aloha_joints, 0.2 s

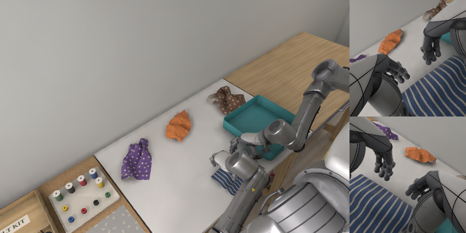R joints 53 48 -104 132 -1 -74 113, 432 -72 849, -3 15 -99, 99 16 -1, 82, tips 11 2 134, 25 100 136, 7 100 135, -11 100 132. L joints 15 26 -64 128 -6 -87 71, 428 27 850, -2 -17 -99, -100 9 1, 81, tips 11 -3 134, 25 -100 135, 6 -99 135, -12 -100 132. Torso joints 795. Base. Camera 46 549 1783, 58 -41 -70, -62 -79 -5
[0.265, 0.456, -1.118, 2.229, -0.106, -1.518, 1.245, 0.78, 0.011, -0.003, 0.134, 0.025, -0.100, 0.135, 0.006, -0.099, 0.135, -0.012, -0.100, 0.132, 0.918, 0.835, -1.824, 2.300, -0.013, -1.285, 1.972, 0.79, 0.011, 0.002, 0.134, 0.025, 0.100, 0.136, 0.007, 0.100, 0.135, -0.011, 0.100, 0.132, 0.795, 0.000, 0.000, 0.000]

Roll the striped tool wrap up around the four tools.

[0.256, 0.460, -1.118, 2.212, -0.118, -1.484, 1.249, 0.78, 0.010, -0.003, 0.134, 0.024, -0.099, 0.135, 0.006, -0.099, 0.135, -0.012, -0.100, 0.132, 0.902, 0.831, -1.820, 2.278, -0.033, -1.263, 1.979, 0.78, 0.010, 0.002, 0.134, 0.025, 0.100, 0.136, 0.006, 0.100, 0.136, -0.011, 0.101, 0.131, 0.795, 0.000, 0.000, 0.000]
